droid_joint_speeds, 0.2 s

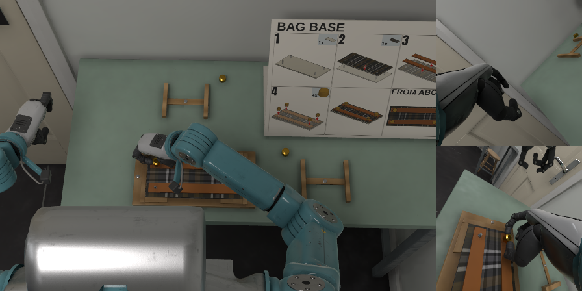R joints 44 14 -58 96 39 -66 -1, 447 38 24, 0 0 -100, 49 87 0, 2, tips 10 35 107, 27 58 109, 7 45 69. L joints 38 70 -56 125 4 -44 72, 504 274 119, 41 -7 -91, -89 16 -42, 19, tips 17 -23 106, 17 -70 108, 6 -43 74. Torso joints 309. Base. Camera -52 -124 1310, 39 2 -92, 3 -100 -1

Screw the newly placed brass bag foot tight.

[0.00, 0.00, 0.00, 0.00, 0.00, 0.00, 0.00, 1.00, 0.011, 0.000, -0.003, -0.008, 0.002, 0.001, 0.000, 0.000, 0.000, 0.00, 0.00, 0.00, 0.00, 0.00, 0.00, 0.00, 0.80, 0.000, 0.000, 0.000, 0.000, 0.000, 0.000, 0.000, 0.000, 0.000, 0.000, 0.000, 0.000, 0.00]
